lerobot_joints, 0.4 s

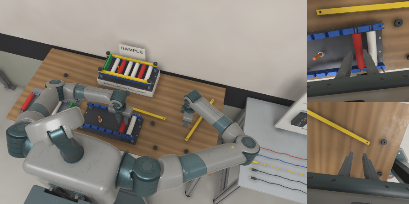R joints 69 58 -85 111 75 -81 -36, 534 -337 936, 0 0 -100, -100 0 0, 30. L joints 57 21 -84 113 60 -96 89, 460 25 886, 0 0 -100, 0 -100 0, 33. Torso joints 830. Base. Camera -146 -323 2235, 50 13 -86, 28 -96 1
{"right_j1.pos": 68.8, "right_j2.pos": 57.9, "right_j3.pos": -85.4, "right_j4.pos": 111.0, "right_j5.pos": 74.7, "right_j6.pos": -81.4, "right_j7.pos": -36.5, "right_grip.pos": 23, "left_j1.pos": 57.4, "left_j2.pos": 20.9, "left_j3.pos": -83.6, "left_j4.pos": 112.9, "left_j5.pos": 59.6, "left_j6.pos": -96.1, "left_j7.pos": 88.8, "left_grip.pos": 26, "t1.pos": 830.1, "forward.pos": 0.0, "left.pos": 0.0, "turn_left.pos": 0.0}

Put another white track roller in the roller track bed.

{"right_j1.pos": 69.0, "right_j2.pos": 58.0, "right_j3.pos": -85.4, "right_j4.pos": 111.1, "right_j5.pos": 74.8, "right_j6.pos": -81.5, "right_j7.pos": -36.4, "right_grip.pos": 23, "left_j1.pos": 59.0, "left_j2.pos": 34.1, "left_j3.pos": -81.7, "left_j4.pos": 121.8, "left_j5.pos": 63.2, "left_j6.pos": -95.0, "left_j7.pos": 84.9, "left_grip.pos": 26, "t1.pos": 828.5, "forward.pos": 0.0, "left.pos": 0.0, "turn_left.pos": 0.0}
